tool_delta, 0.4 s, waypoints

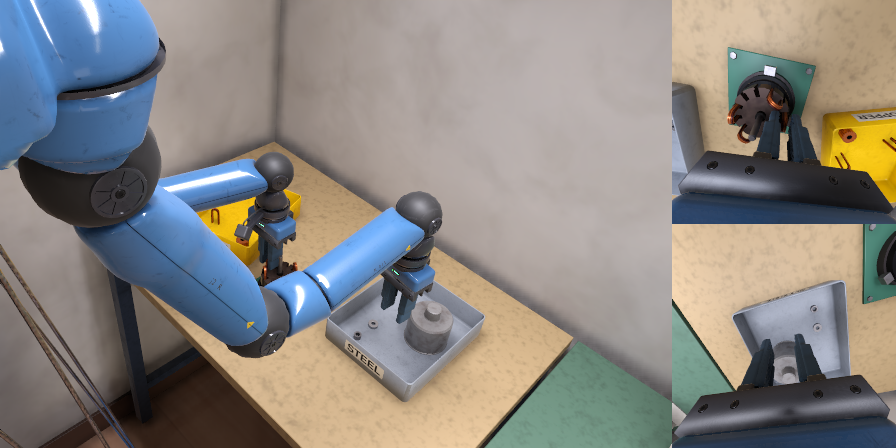R 192 794 744, 0 100 1, -64 0 77, 31. L -54 853 914, 0 100 0, -72 0 70, 16. Base. Camera 1810, 6 63 77, 99 -10 0

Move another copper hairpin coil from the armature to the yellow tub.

R500500500 L500500497500500500485 B500500500
